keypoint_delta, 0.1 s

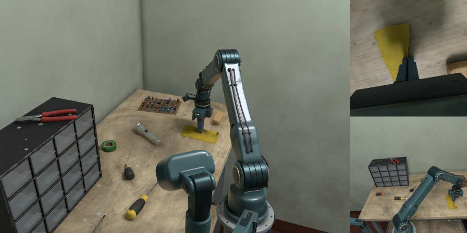R 121 784 1283, 0 100 0, 39 0 92, 2. Camera 804, 0 49 87, 100 -1 0

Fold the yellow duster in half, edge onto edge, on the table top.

R500500500488500472512500528
